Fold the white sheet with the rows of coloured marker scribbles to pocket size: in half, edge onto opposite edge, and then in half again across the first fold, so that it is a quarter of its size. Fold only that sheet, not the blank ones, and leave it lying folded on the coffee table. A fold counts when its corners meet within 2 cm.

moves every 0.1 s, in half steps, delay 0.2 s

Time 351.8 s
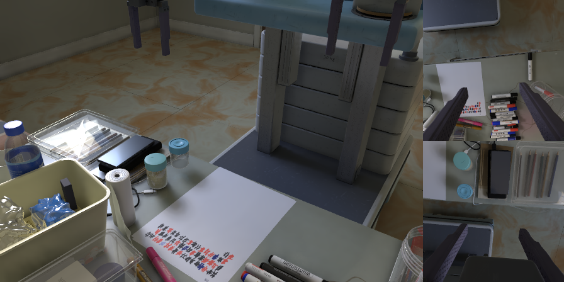C531 R467567473500600500419500559080e497441497 L563549407500600500581500441080e590436454

hold
R499500496500504500500 L493506499500494500500
R496500490500508500500 L482516499500486500500
R490498482499516501500 L466530497500476500500
R485498476497522503500 L453542496500466500500
R483496472497528503500 L445550496500458500500
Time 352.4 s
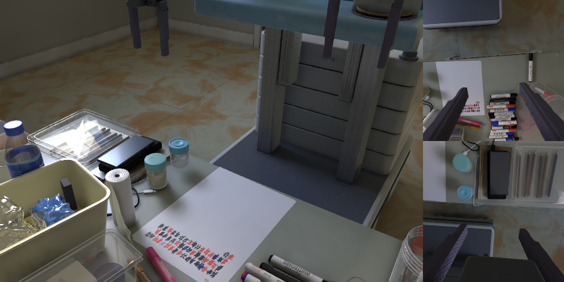C531 R466567472500600500422500563080e496441496 L560551407500600500584500446080e588436451

R483496469497530503500 L441554494500454500500
R483496469496530504500 L441554494500454500500
R485496470494528503500 L441554494499454501500
R486496472494528503500 L441554494499454501500
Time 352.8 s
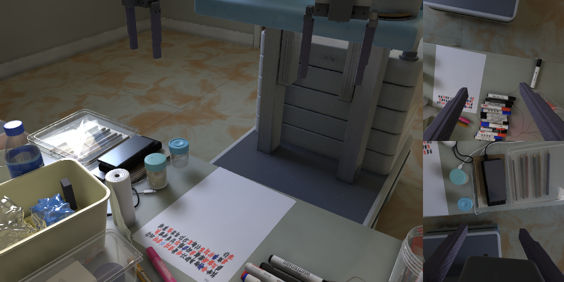C531 R463566466498600498434500575080e496442495 L551560406501600500595499470080e579439441

R487494476494528503500 L439554495499454501500
R489494477493528504500 L438554494501454501500
R489494480493528504500 L439554493501454501500
R489494480493530504500 L439554493500454500500
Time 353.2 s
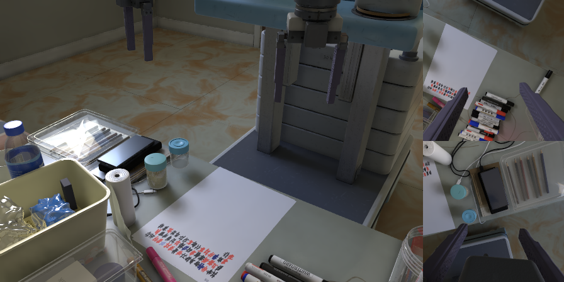C531 R461566462495600495448501585080e495442494 L540570405500600500600500497080e568445434

R490494482493528504500 L441554494499454501500
R490494482492528503500 L439554495499454501500
R492494483490528504500 L441554494499454501500
R492492483490528504500 L438554494500454500500
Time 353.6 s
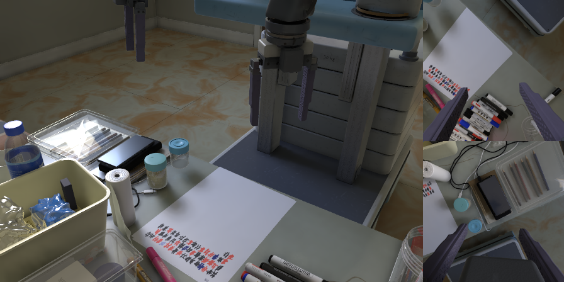C531 R459565459492599492463504593080e496442493 L530579403500600500597500525080e557452428

R493492484490528504500 L441554494500454500500
R493492487490526504500 L441554494500456500500
R494492489489526506500 L441554494499456501500
R494490489487526504500 L439554495500454503500
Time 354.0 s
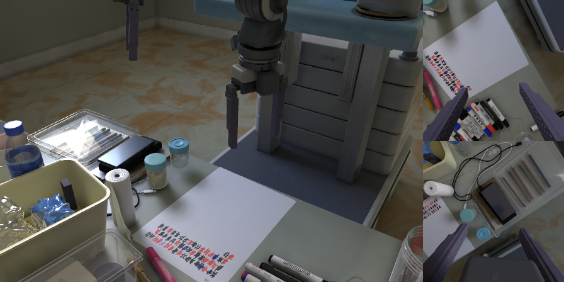C531 R457563456487598488479509597080e497442494 L519589402501600500586499550080e547461424

R496490490486526506500 L439554493500454503500
R496490493487524504500 L445548496500458500500
R497492494490520504500 L453540496500466500500
R497494497493514501500 L469526497499476501500
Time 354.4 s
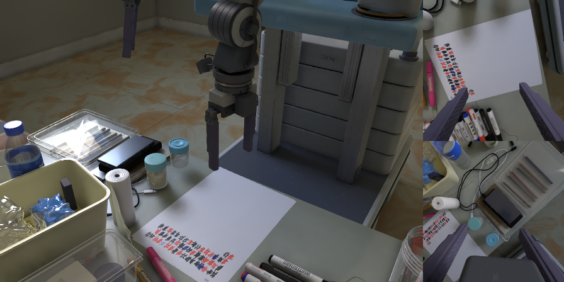C531 R457562454482597483494516598080e499441495 L509598401500600500570500571080e539471422

R499498499496506501500 L483514497
hold
hold
hold
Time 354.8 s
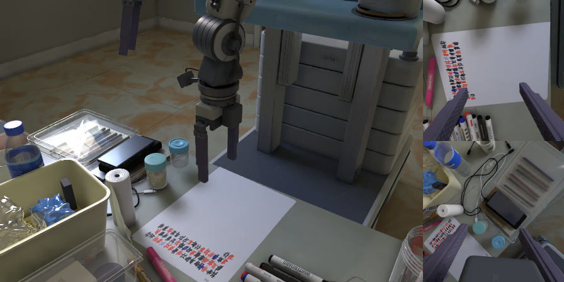C531 R456561454480596481499520598080e500440496 L505602401500600500562500578080e536475422

L501504501
L501534501
L500566503
L500590503
L500594503
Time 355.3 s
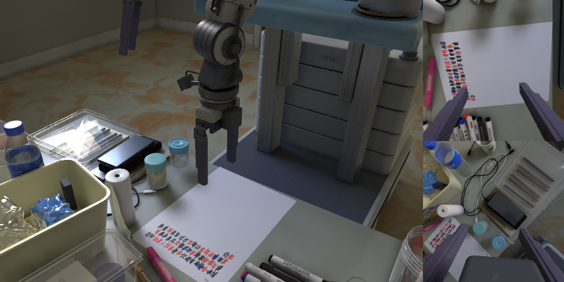C531 R456561454480596481499520598080e500440496 L505607401500600500562500578080e534478421

L500594503500500500500
L500590503
L500580503
L501566501
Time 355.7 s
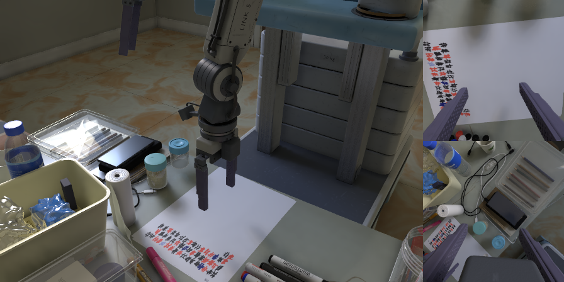C531 R456561454480596481499520598080e500440496 L505623402500600500562500578080e529492418

L500546500
L500528500
L500514500
L500506500
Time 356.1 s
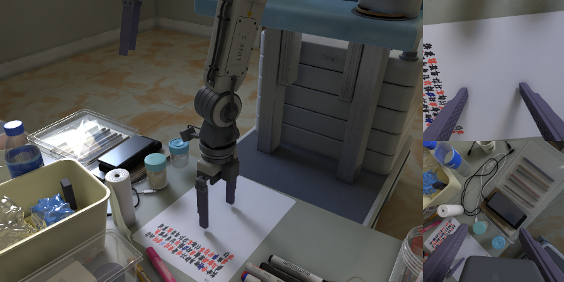C531 R456561454480596481499520598080e500440496 L505632402500600500562500578080e527500417

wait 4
L500502500
hold
hold
L500502500500500500496
hold
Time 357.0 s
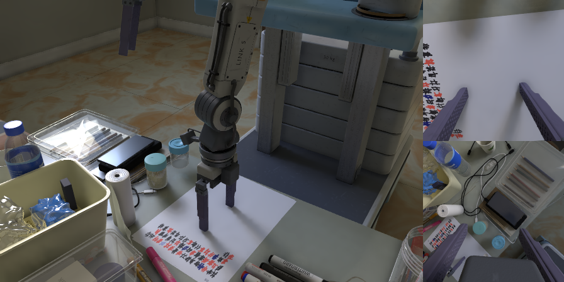C531 R456561454480596481499520598080e500440496 L505633402500600500562500578080e527501417

L500504500
hold
L500504500500500500496
hold
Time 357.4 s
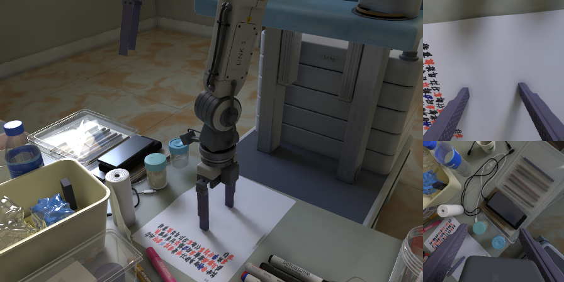C531 R456561454480596481499520598080e500440496 L505633402500600500562500578076e527501417

hold
hold
L501502501500500500497
hold
L501504501
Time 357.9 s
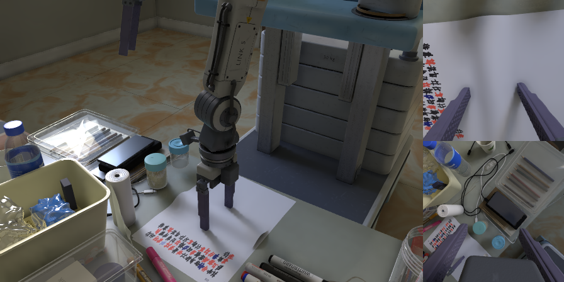C531 R456561454480596481499520598080e500440496 L504633402500600500562500578071e527501417

hold
L500504500500500500497
hold
hold
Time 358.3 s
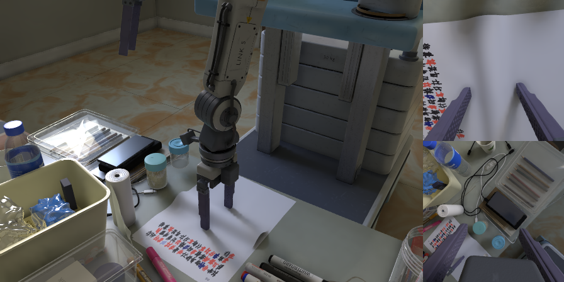C531 R456561454480596481499520598080e500440496 L504633402500600500562500578068e527501417

hold
L501502501500500500494
hold
L501504501
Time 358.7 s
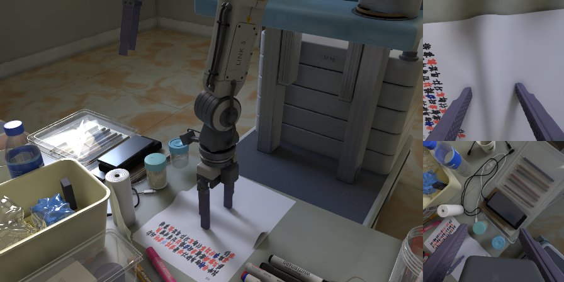C531 R456561454480596481499520598080e500440496 L504633402500600500562500578062e527501417

hold
L500504500500500500497
hold
hold
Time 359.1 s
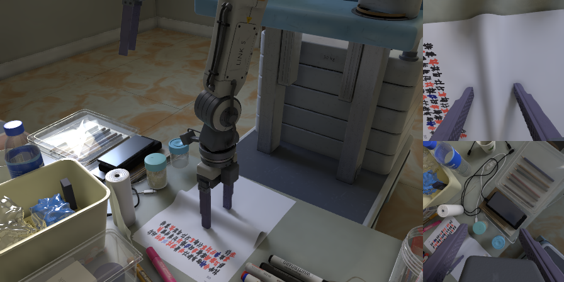C531 R456561454480596481499520598080e500440496 L504633402500600500562500578060e527501417

hold
L501504499500500500495
hold
hold
L501502501
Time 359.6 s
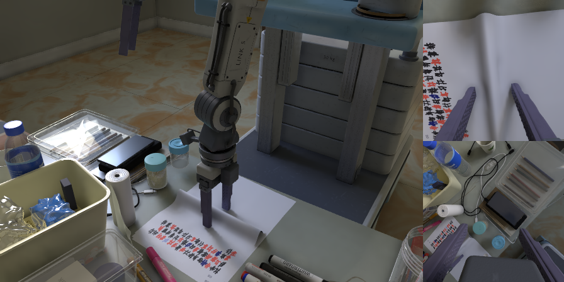C531 R456561454480596481499520598080e500440496 L504633402500600500562500578055e527501417

L501504501500500500496
hold
hold
hold
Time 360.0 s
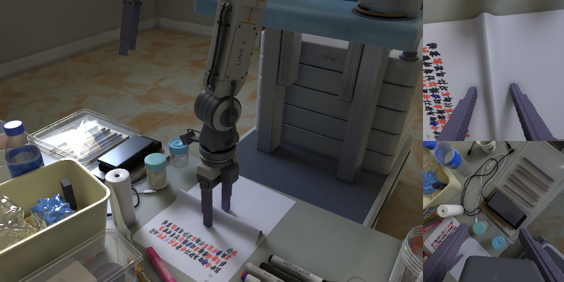C531 R456561454480596481499520598080e500440496 L504633402500600500562500578051e527501417

L501504501500500500495
hold
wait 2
L500502500
hold
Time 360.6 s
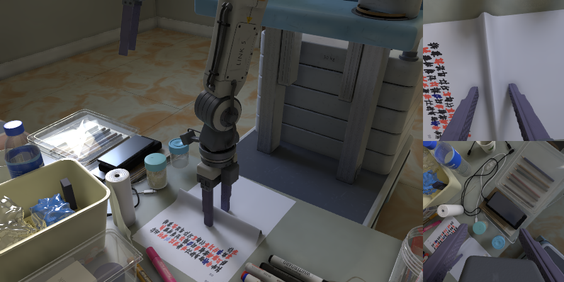C531 R456561454480596481499520598080e500440496 L504633402500600500562500578047e527501417

hold
L500500500500500500496
L501500501500500500490
L501498501
L500496500500500500497
L500496500
L500496500500500500497
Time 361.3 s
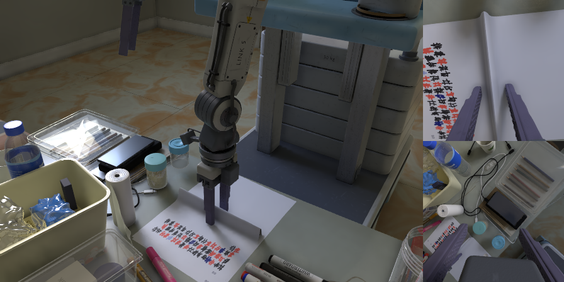C531 R456561454480596481499520598080e500440496 L505633402500600500562500578034e527501417

L500496500
L500496500500500500496
L500496500
L500496500500500500496
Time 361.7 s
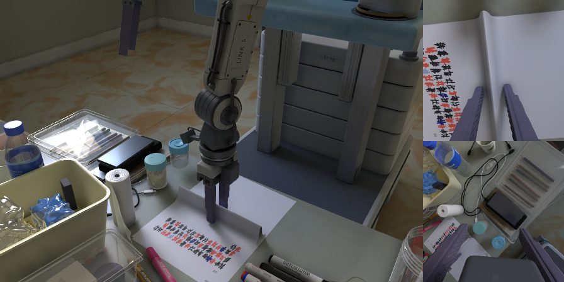C531 R456561454480596481499520598080e500440496 L505632402500600500562500578027e527500417

L500496500
L500496500500500500495
L500496500
L500496500500500500497
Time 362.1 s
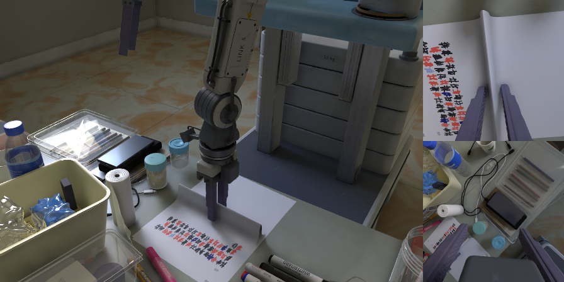C531 R456561454480596481499520598080e500440496 L504632402500600500562500578018e527500417

L500494500
L500494500500500500495
hold
L500496500500500500497
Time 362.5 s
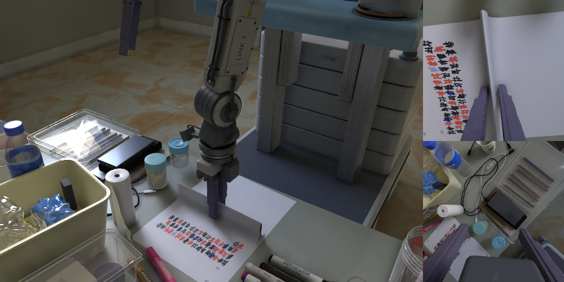C531 R456561454480596481499520598080e500440496 L504631402500600500562500578010e528499417

L500496500
L500496500500500500497
L500496500
L500496500
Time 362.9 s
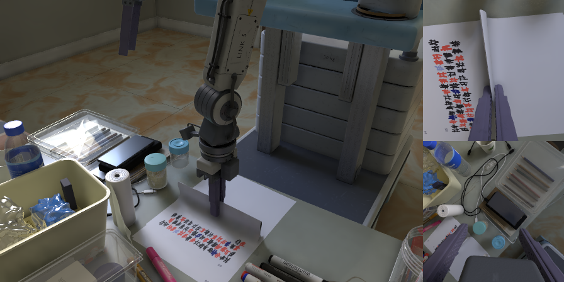C531 R456561454480596481499520598080e500440496 L504630402500600500562500578002e528498417

L500496500
hold
L500498500
L500498500
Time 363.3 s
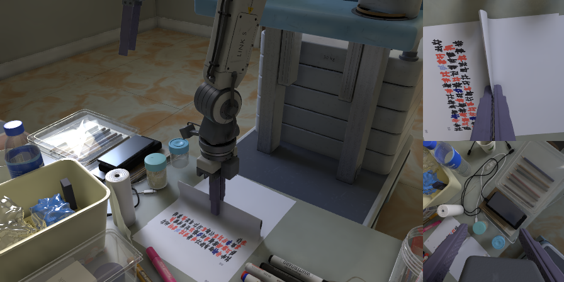C531 R456561454480596481499520598080e500440496 L504629402500600500562500578002e528498417

hold
L500498500
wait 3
L500488500
L500474500
L500452500
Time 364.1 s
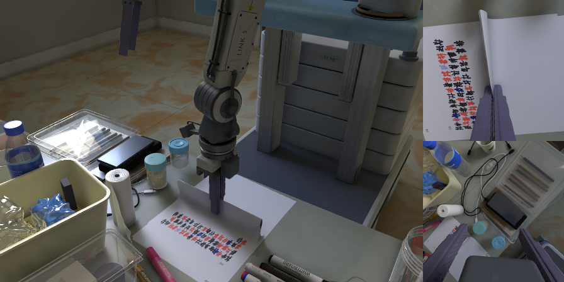C531 R456561454480596481499520598080e500440496 L504629402500600500562500578002e528497417

L501434501
L501416501
L503404500501500501500
L506398494501498513500
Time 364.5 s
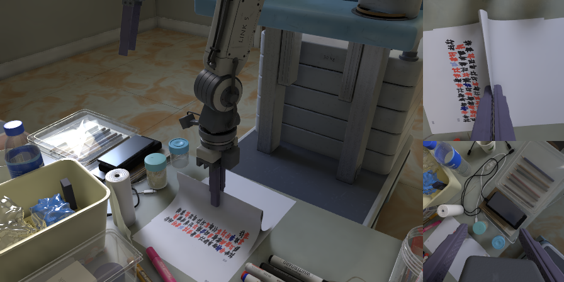C531 R456561454480596481499520598080e500440496 L505620402500600500562500578002e530488419

R501498499 L511402492501498524500
R506498492 L511424492500498528500
R513500485497500500500 L513448490500498525500
R518500479496498501500 L511466492500500523500
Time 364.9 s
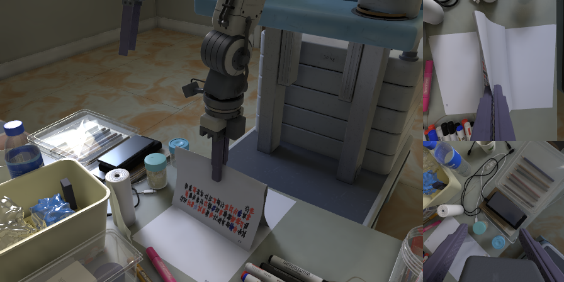C531 R456561454480596481499520598080e500440496 L506603401491600500561505579002e539473420

R521500476494498500500 L511474489500500523500
R526500472494498500500 L513480490501500521500
R531500466492498500500 L514486489500498520500
R537500463492498500500 L514488489498498521500
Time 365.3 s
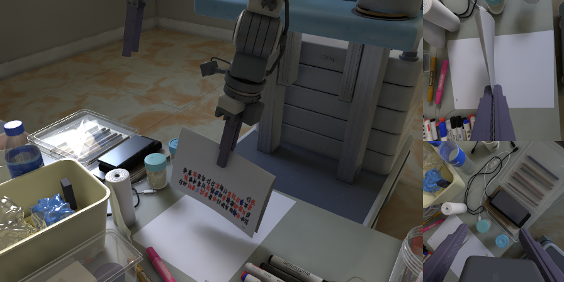C531 R459561450480596478498522598080e501440495 L508597400477597501560514579002e545467418

R540498461492498500500 L514490489498498521500
R550500451489498500500 L516488485500500528500
R567500439486496500500 L521488479498498535500
R581502431483496497500 L527486473498498544500
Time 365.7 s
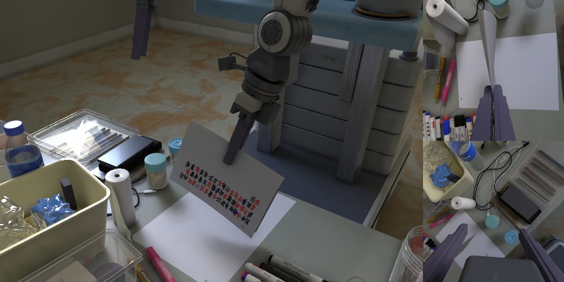C531 R466561444480594473497527596080e504440493 L510595398465594500556521580002e550466414

R591500430482494496500 L530488470497496545500
R595500431483494494500 L531490469498498547500
R599500435482494493500 L533492470498498547500
R601500437483494491500 L534494472498498547500
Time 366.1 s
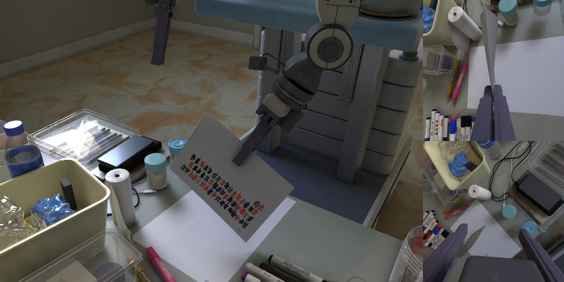C531 R479561432482592464495536593080e508440489 L515593394443582500548534581002e560469404

R602500441483494489500 L534496475498496547500
R602502444483494489500 L534500475500496545500
R605502447485494487500 L533502473500496545500
R602504450486492489500 L533504473501498547500
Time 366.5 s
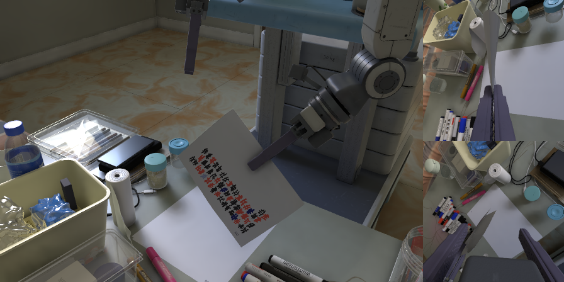C531 R495562422488588455494545589080e513441485 L521592389423563498536546581002e573480391

R601504451487492487500 L534506475501498547500
R598506451487492487500 L535508473501498547500
R594508447489494486500 L537512472498496547500
R579516438492496489500 L537514472498496547500
